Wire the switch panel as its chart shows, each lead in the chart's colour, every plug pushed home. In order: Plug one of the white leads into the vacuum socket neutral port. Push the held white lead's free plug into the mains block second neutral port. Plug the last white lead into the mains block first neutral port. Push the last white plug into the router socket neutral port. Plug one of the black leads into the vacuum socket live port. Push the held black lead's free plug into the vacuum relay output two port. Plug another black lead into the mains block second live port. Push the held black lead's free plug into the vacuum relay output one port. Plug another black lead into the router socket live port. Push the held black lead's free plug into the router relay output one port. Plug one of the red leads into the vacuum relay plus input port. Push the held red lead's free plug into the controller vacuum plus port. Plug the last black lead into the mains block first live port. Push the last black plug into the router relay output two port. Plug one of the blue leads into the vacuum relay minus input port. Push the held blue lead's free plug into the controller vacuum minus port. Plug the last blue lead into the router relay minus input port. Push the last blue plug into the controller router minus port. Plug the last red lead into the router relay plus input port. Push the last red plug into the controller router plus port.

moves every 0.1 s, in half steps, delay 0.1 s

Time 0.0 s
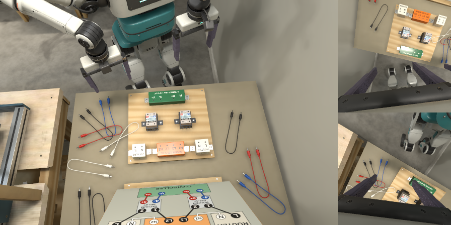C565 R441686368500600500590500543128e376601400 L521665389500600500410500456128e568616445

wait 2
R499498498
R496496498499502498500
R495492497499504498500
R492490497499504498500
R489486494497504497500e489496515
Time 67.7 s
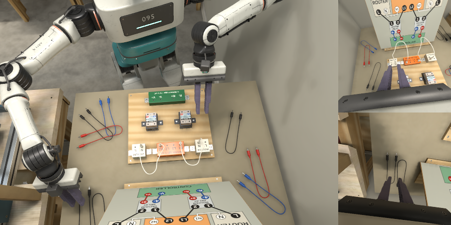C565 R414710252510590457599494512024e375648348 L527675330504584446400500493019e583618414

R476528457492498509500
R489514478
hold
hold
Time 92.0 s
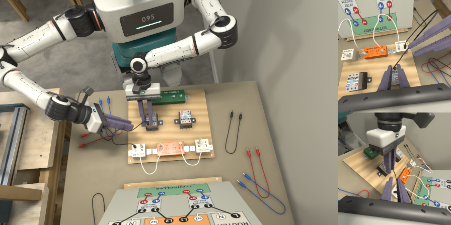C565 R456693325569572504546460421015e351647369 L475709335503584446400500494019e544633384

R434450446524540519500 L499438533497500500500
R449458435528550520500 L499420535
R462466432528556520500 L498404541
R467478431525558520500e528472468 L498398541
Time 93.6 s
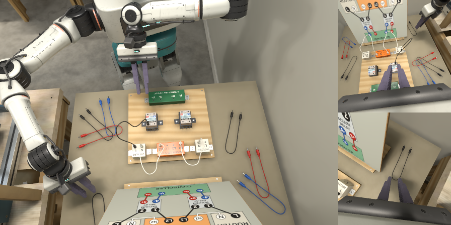C565 R423711263515595471410501457024e374641349 L474674350503584445400500494019e547614392

R486538462496530501500
R493518480496516501500
hold
R500502500
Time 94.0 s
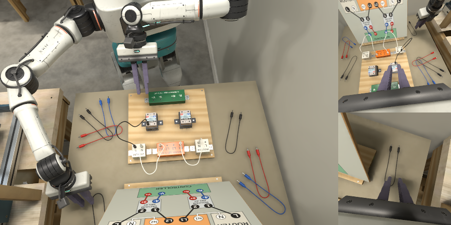C565 R421717257509594467403500475024e381643345 L474674350503584445400500494019e547614392

hold
R500502497500498500497
R501514483
R505528469500496500500
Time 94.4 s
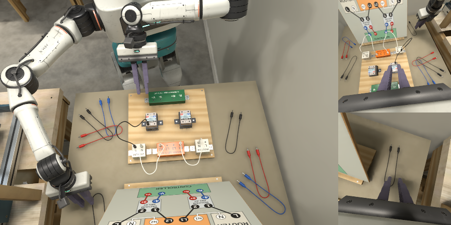C565 R421718255509594467403500474021e382644344 L474674350503584445400500494019e547614392

R506536461500494500496
R504538459
R502536469498498501500
R503530482
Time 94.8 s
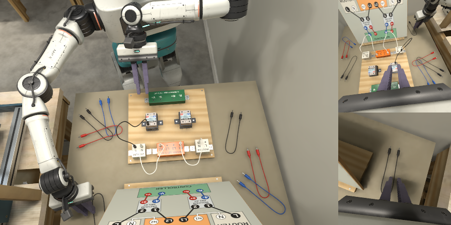C565 R422726248510594468404500471017e391649340 L474674350503584445400500494019e547614392

R501524492
R502518496
R500512497
R500510500
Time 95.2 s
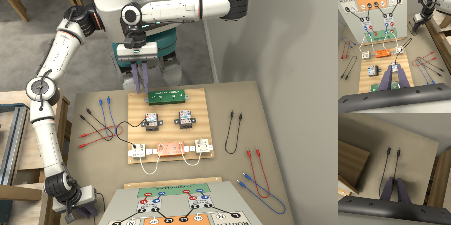C565 R422730246510594467404500471017e395653339 L474674350503584445400500494019e547614392

R500506500
hold
R500504500500500500497
hold
R500504500500500500497
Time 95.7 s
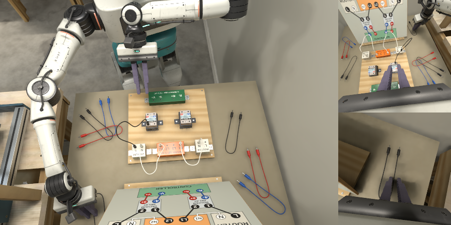C565 R422731246510594467404500471017e395653339 L474674350503584445400500494019e547614392

hold
R499504498500500500497
hold
R499504498500500500497
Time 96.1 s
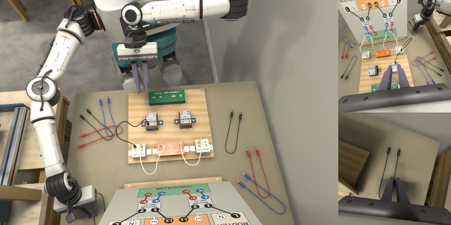C565 R422731246510594467404500471012e395653339 L474674350503584445400500494019e547614392

hold
R500504500500500500497
hold
hold
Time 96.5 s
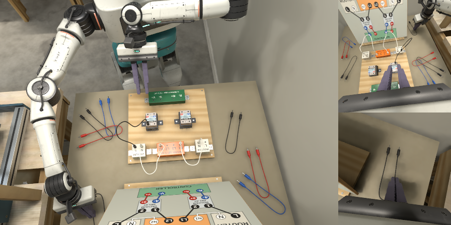C565 R422731246510594467404500471002e395653339 L474674350503584445400500494019e547614392

hold
hold
hold
R501494502 L522502489
R500482503501498502500 L548504479500500500540
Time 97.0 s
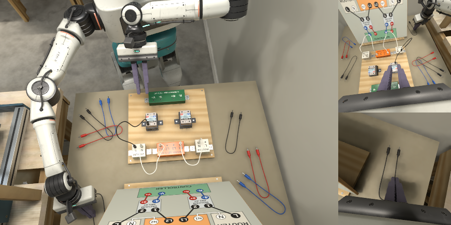C565 R422731246510594467404500471002e395653339 L474674350503584445400500494019e548614392

R500466503498496501500 L567504474500500500540
R502452506498494501500 L573504471500500500540
R502438509497492503500 L566506475502498499540
R502426511497490505500 L551504480502498499530
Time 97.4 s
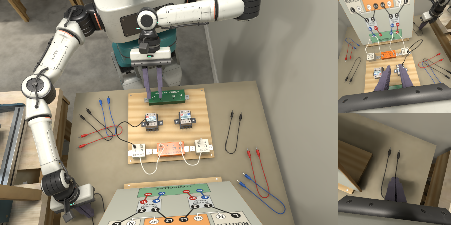C565 R422723247510594467405499468002e391647340 L489675344503584446400500494051e561618396

R502412514497486505500 L526502488
R504400517497482505500
R505388524495480507500
R508378530495478510500e477444520
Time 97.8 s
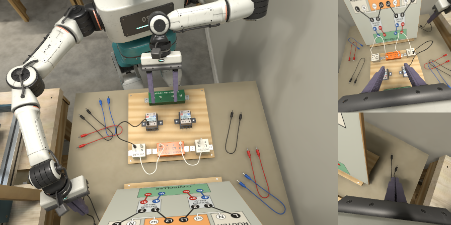C565 R423703251510593465410493457002e384638344 L494676342504584446400500493070e564619397

R510370539495476510500e480440523
R515368548495474510500e483442523
R517370559496472511500
R521372567499470511500
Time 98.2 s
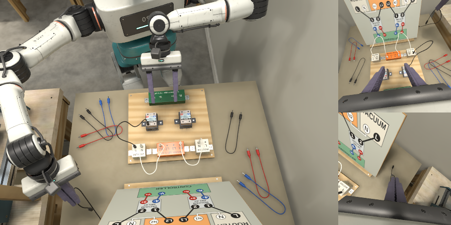C565 R425674260510592462420484442002e380625349 L494676342504584446400500493070e564618397

R523378575499470511500
R530386583501470510500
R536394590502470506500
R548402596505470503500
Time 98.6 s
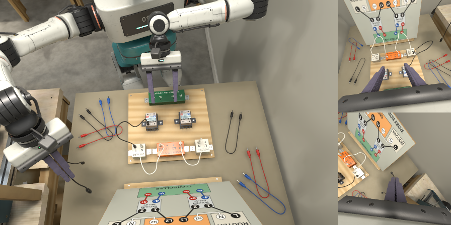C565 R429651274511592462434478428002e378618353 L494676342504584446400500493070e564618397

R560414596507468499500e517456517
R571424594509466495500e522458513
R583434592511466491500
R594444588511466485500 L500500500
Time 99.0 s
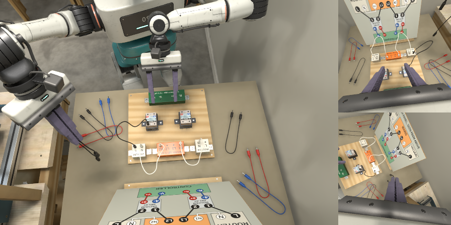C565 R441632295519593469453481414002e380609357 L494676342504584446400500493070e564618397

R605454581510464481500
R611460573510464475500
R612468565509466471500
R607474556506468471500e525502489
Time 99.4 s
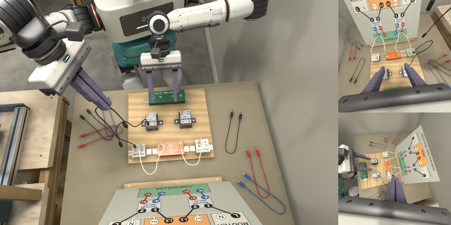C565 R463621313538591482476491403002e387606356 L494676342504584446400500493070e564618397

R600480545505472472500
R591484535505476472500
R579490527505480475500
R566492522504484478500
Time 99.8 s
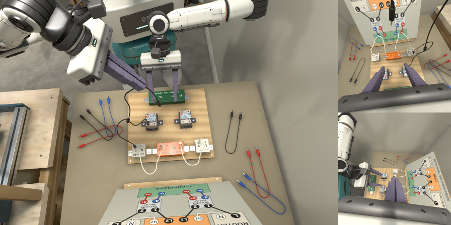C565 R485616323558582496496498400002e393607353 L494676342504584446400500493070e564618397

R555494518501486480500
R542496511500490484500
R526496509499494490500
R515498505500496494500
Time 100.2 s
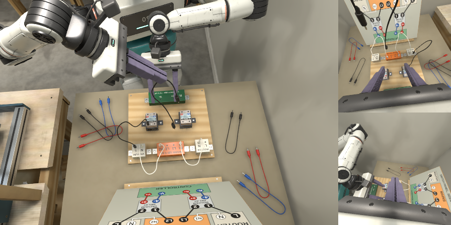C565 R497615328569572504506500400002e396611350 L494676342504584446400500493070e564618397

R507498502
hold
R500500500
hold
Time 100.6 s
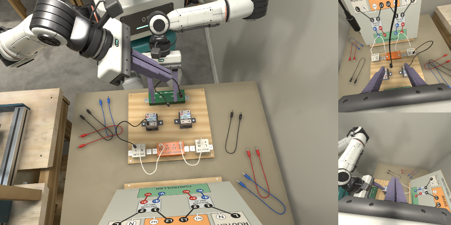C565 R499614328570571505508500400002e396611350 L494676342504584446400500493070e564618397

R500500500
hold
hold
hold
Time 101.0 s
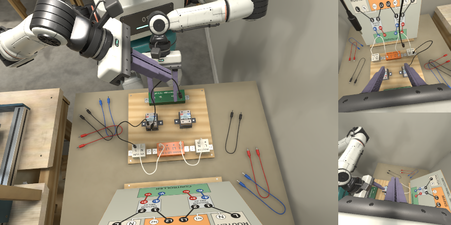C565 R499614328570571505508500400002e396611350 L494676342504584446400500493070e564619397

hold
hold
hold
hold
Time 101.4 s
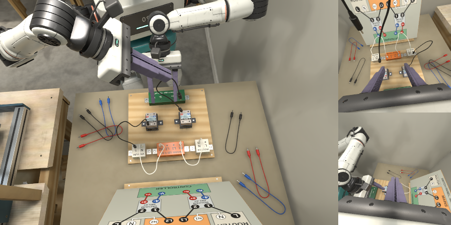C565 R499614328570571505508500400002e396611350 L494676342504584446400500493070e564619397

hold
hold
hold
hold
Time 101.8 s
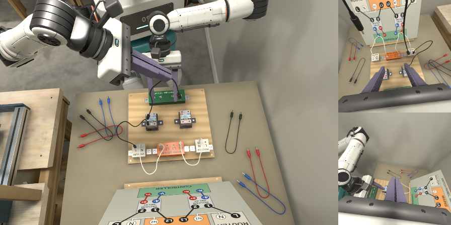C565 R499614328570571505508500400002e396611350 L494676342504584446400500493070e564618397

hold
hold
hold
hold
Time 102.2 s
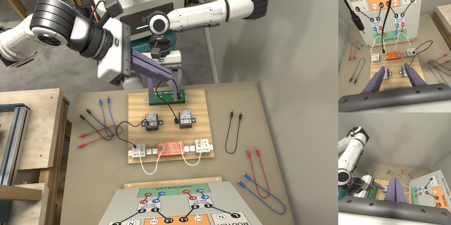C565 R499614328570571505508500400002e396611350 L494676342504584446400500493070e564618397

hold
hold
hold
hold
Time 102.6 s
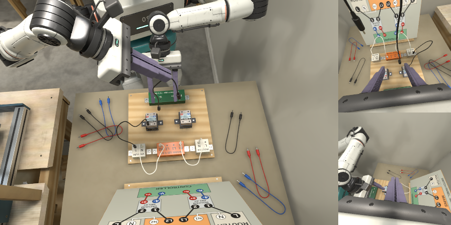C565 R499614328570571505508500400002e396611350 L494676342504584446400500493070e564618397

hold
hold
hold
hold
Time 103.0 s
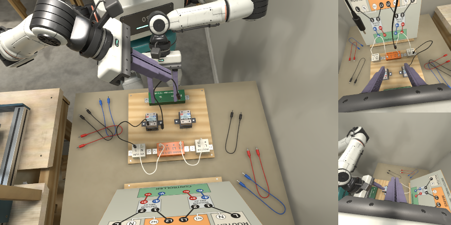C565 R499614328570571505508500400002e396611350 L494676342504584446400500493070e564618397

hold
hold
hold
hold
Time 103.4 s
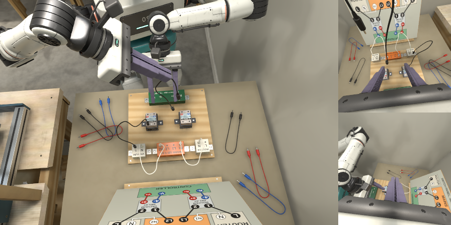C565 R499614328570571505508500400002e396611350 L494676342504584446400500493070e564618397

hold
hold
hold
hold
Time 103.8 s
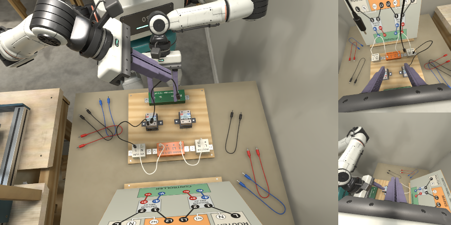C565 R499614328570571505508500400002e396611350 L494676342504584446400500493070e564618397

hold
hold
hold
hold
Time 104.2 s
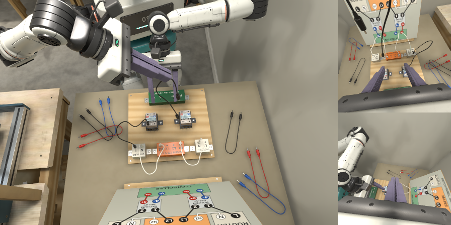C565 R499614328570571505508500400002e396611350 L494676342504584446400500493070e564618397

hold
hold
hold
hold
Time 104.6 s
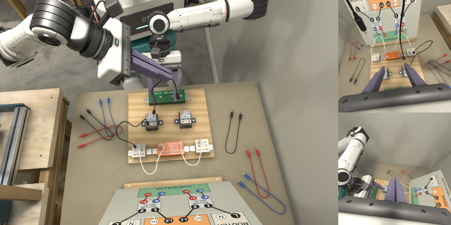C565 R499614328570571505508500400002e396611350 L494676342504584446400500493070e564618397

hold
hold
hold
hold
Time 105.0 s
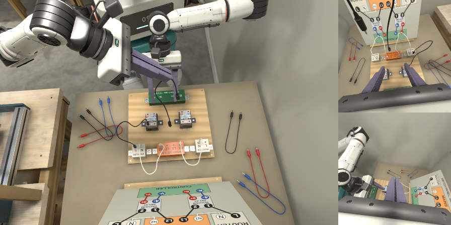C565 R499614328570571505508500400002e396611350 L494676342504584446400500493070e564618397

hold
hold
hold
hold
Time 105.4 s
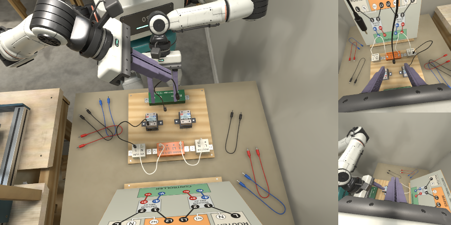C565 R499614328570571505508500400002e396611350 L494676342504584446400500493070e564618397

hold
hold
hold
hold
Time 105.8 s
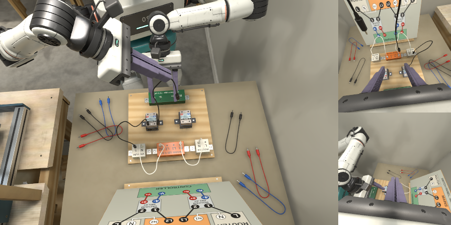C565 R499614328570571505508500400002e396611350 L494676342504584446400500493070e564618397

hold
hold
hold
hold
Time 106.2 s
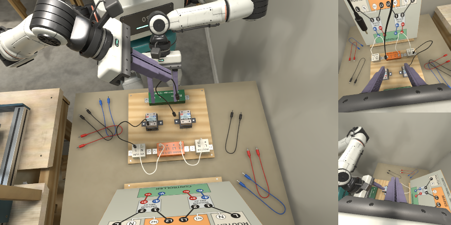C565 R499614328570571505508500400002e396611350 L494676342504584446400500493070e564618397

hold
hold
hold
hold
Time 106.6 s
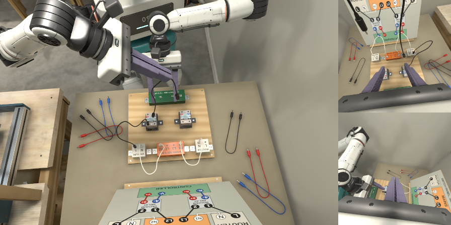C565 R499614328570571505508500400002e396611350 L494676342504584446400500493070e564618397

hold
hold
hold
hold
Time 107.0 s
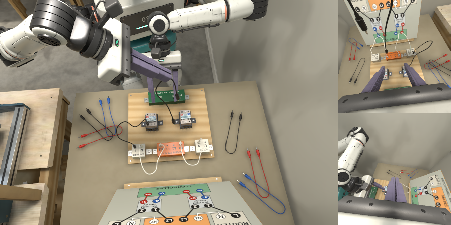C565 R499614328570571505508500400002e396611350 L494676342504584446400500493070e564618397

hold
hold
hold
hold
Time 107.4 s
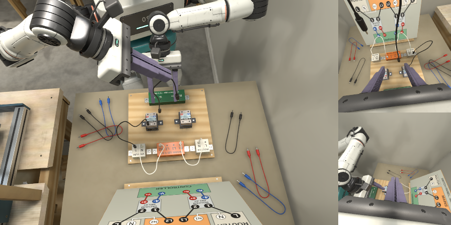C565 R499614328570571505508500400002e396611350 L494676342504584446400500493070e564618397

hold
hold
hold
hold
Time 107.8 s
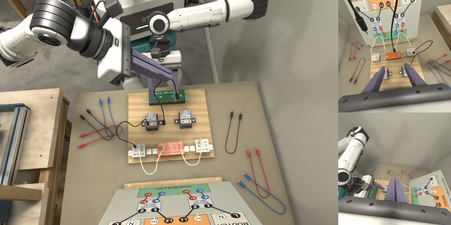C565 R499614328570571505508500400002e396611350 L494676342504584446400500493070e564618397

hold
hold
hold
hold
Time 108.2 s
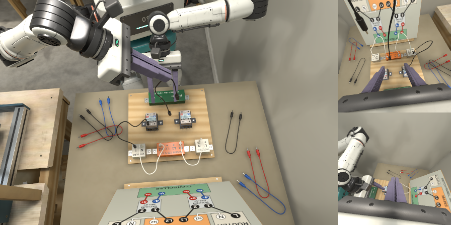C565 R499614328570571505508500400002e396611350 L494676342504584446400500493070e564618397

hold
hold
hold
hold
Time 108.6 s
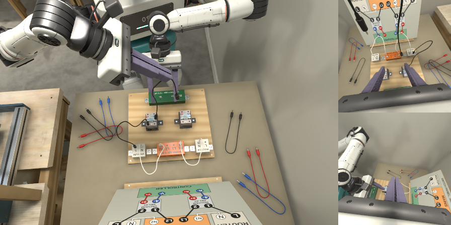C565 R499614328570571505508500400002e396611350 L494676342504584446400500493070e564618397

hold
hold
hold
hold
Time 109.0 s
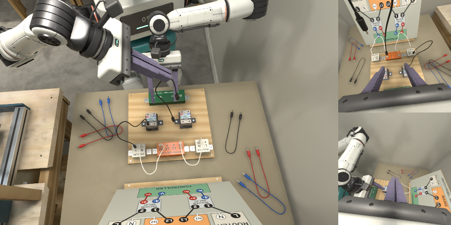C565 R499614328570571505508500400002e396611350 L494676342504584446400500493070e564618397

hold
hold
hold
hold
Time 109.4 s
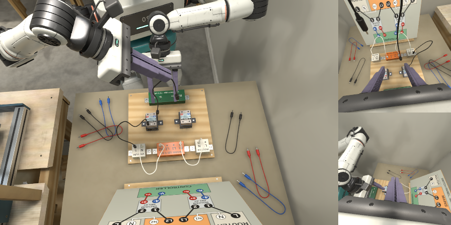C565 R499614328570571505508500400002e396611350 L494676342504584446400500493070e564618397

hold
hold
hold
hold
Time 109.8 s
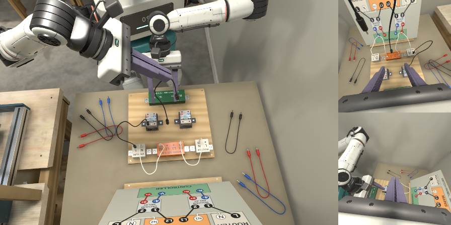C565 R499614328570571505508500400002e396611350 L494676342504584446400500493070e564618397

hold
hold
hold
hold
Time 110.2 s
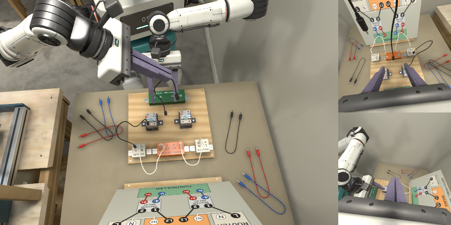C565 R499614328570571505508500400002e396611350 L494676342504584446400500493070e564618397

hold
hold
hold
hold
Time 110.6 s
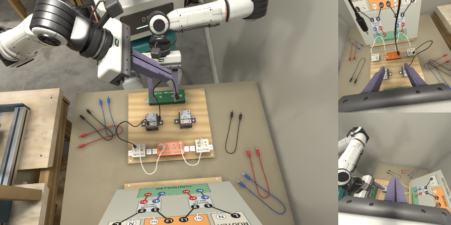C565 R499614328570571505508500400002e396611350 L494676342504584446400500493070e564618397

hold
hold
hold
hold
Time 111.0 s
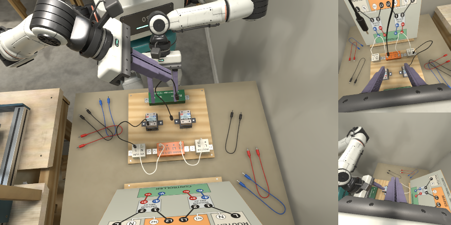C565 R499614328570571505508500400002e396611350 L494676342504584446400500493070e564618397

hold
hold
hold
hold
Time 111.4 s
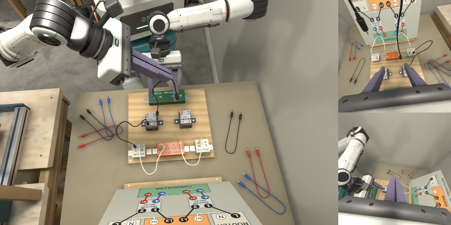C565 R499614328570571505508500400002e396611350 L494676342504584446400500493070e564618397

hold
hold
hold
hold
